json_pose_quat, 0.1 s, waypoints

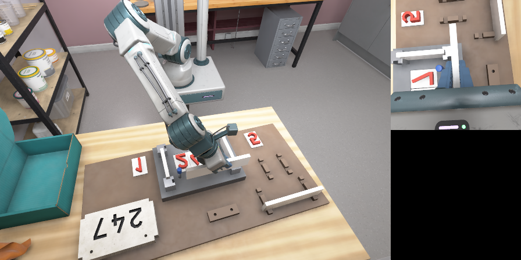R 626 73 141, -4 55 -83, 100 8 0, 12. Base. Camera 953 -95 702, -64 13 -76, 20 98 0
{"arm": {"position": [0.626, 0.073, 0.141], "rotation": [0.212, -0.649, -0.703, -0.198], "gripper": 0.012}, "base": [0.000, 0.000, 0.000]}

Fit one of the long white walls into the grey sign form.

{"arm": {"position": [0.615, 0.035, 0.141], "rotation": [0.217, -0.648, -0.699, -0.207], "gripper": 0.000}}
